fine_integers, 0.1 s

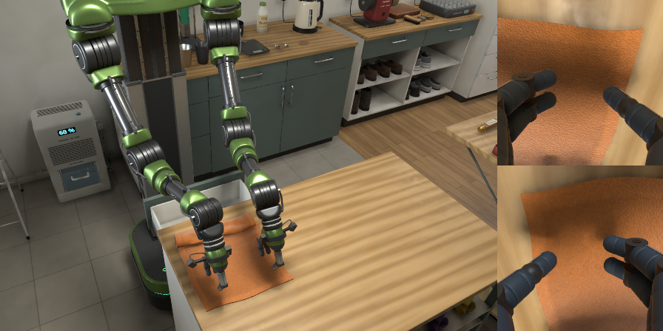R 720 -94 863, -6 0 -100, -100 1 6, 43, tips 0 -31 145, 12 29 147, -12 30 146. L 729 89 866, -5 0 -100, 100 -1 -5, 43, tips 0 30 145, 12 -30 146, -12 -30 146. Base. Camera 1425 -376 1901, -69 37 -62, 46 89 2
71992,-9381,86271,21839,-21957,-660,4310,0,-3073,14525,1151,2938,14654,-1152,2957,14642,72907,8943,86568,-22070,-21814,572,4304,0,3047,14531,1152,-2960,14629,-1151,-2974,14639,0,0,0

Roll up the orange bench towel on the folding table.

73560,-9377,85059,22033,-22145,-267,4339,0,-3020,14520,1152,2994,14647,-1152,2978,14642,74880,8930,85252,-22248,-21992,192,4288,0,3019,14532,1152,-2999,14622,-1151,-2984,14633,11,0,-1
